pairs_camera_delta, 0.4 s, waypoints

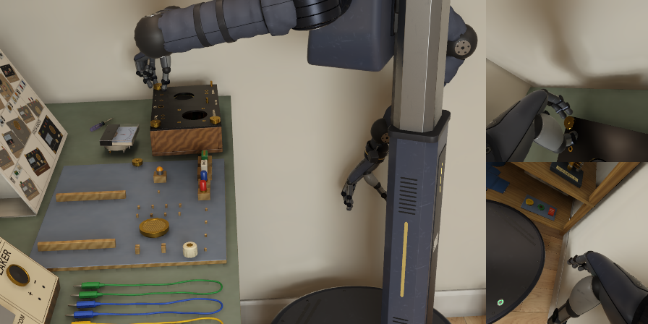R 357 115 2305, 35 88 31, -88 19 44, 96, tips 15 -12 123, 21 106 124, 4 106 125, -13 107 122, -28 104 102. L -225 -207 2154, 4 90 44, 70 29 -65, 31, tips 15 -24 124, 24 -70 126, 6 -70 125, -10 -41 66, -21 -39 59. Base. Camera 1658, -4 -90 -44

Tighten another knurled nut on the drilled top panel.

R: position x=+0 y=+0 z=+0 rotation rx=-0.1 ry=+0.0 rz=+0.0 thumb thumb_x=+0 thumb_y=+0 thumb_z=+0 index index_x=+0 index_y=+0 index_z=+0 ring ring_x=+0 ring_y=+0 ring_z=+0 | L: position x=+1 y=-1 z=+2 rotation rx=-1.5 ry=-35.3 rz=-16.7 grip=+1 thumb thumb_x=+1 thumb_y=+0 thumb_z=+0 index index_x=+0 index_y=+0 index_z=+0 middle middle_x=+0 middle_y=+0 middle_z=+0 little little_x=-1 little_y=+0 little_z=+0 | base forward=+0 left=+0 turn_left=+0.0
